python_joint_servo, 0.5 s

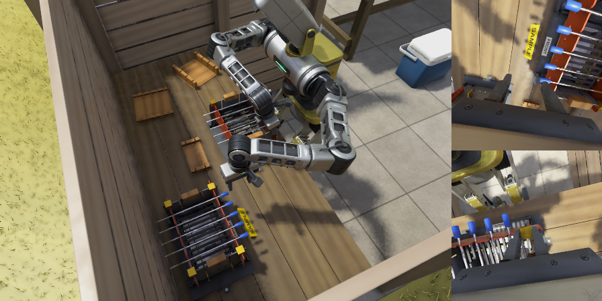R joints 108 -15 -93 82 -54 82 -82, 240 167 168, -31 2 -95, 5 100 0, 22. L joints 109 57 -95 86 -81 101 -63, 475 337 207, 0 0 -100, 100 -5 0, 60. Torso joints 327. Base. Camera 688 748 1096, -22 -51 -83, -90 44 -4
right.servo_j([1.878, -0.268, -1.616, 1.439, -0.947, 1.437, -1.438])
right.gripper.move(0.022)
left.servo_j([1.897, 0.992, -1.660, 1.508, -1.407, 1.766, -1.098])
left.gripper.move(0.060)
torso.move(0.327)
base.move(0.000, 0.000, 0.000)

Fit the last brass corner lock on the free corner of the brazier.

right.servo_j([1.885, -0.267, -1.607, 1.435, -0.941, 1.446, -1.437])
right.gripper.move(0.042)
